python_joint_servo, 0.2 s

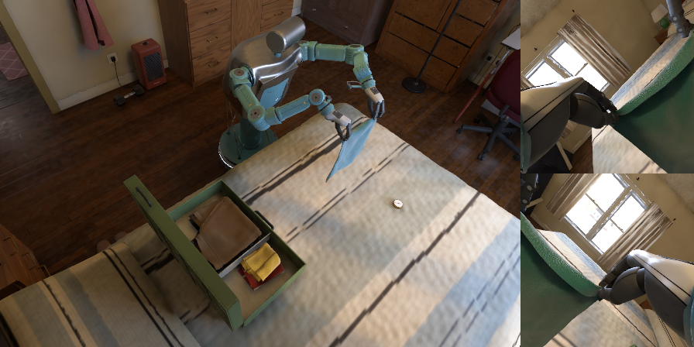R joints 107 24 -55 81 41 -75 38, 756 -131 372, 41 6 -91, 90 13 41, 0, tips 14 38 124, 20 54 126, 4 52 125. L joints 124 27 -84 79 58 -60 49, 755 100 372, 41 -8 -91, -89 19 -41, 0, tips 18 -39 125, 24 -54 127, 4 -51 124. Torso joints 114. Base. Camera 1229 -1156 1409, -42 45 -79, 66 75 7
right.servo_j([1.862, 0.424, -0.955, 1.418, 0.719, -1.316, 0.666])
right.gripper.move(0.000)
right.move_thumb(0.014, 0.038, 0.124)
right.move_index(0.020, 0.054, 0.126)
right.move_middle(0.004, 0.052, 0.125)
left.servo_j([2.173, 0.472, -1.471, 1.385, 1.011, -1.044, 0.856])
left.gripper.move(0.000)
left.move_thumb(0.018, -0.039, 0.125)
left.move_index(0.024, -0.054, 0.127)
left.move_middle(0.004, -0.051, 0.124)
torso.move(0.114)
base.move(0.000, 0.000, 0.000)

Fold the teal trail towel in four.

right.servo_j([1.856, 0.402, -0.986, 1.328, 0.702, -1.225, 0.642])
right.move_thumb(0.017, 0.057, 0.117)
right.move_index(0.020, 0.039, 0.120)
right.move_middle(0.004, 0.045, 0.122)
left.servo_j([2.133, 0.437, -1.478, 1.291, 0.987, -0.970, 0.824])
left.move_thumb(0.017, -0.061, 0.117)
left.move_index(0.020, -0.038, 0.120)
left.move_middle(0.004, -0.048, 0.122)
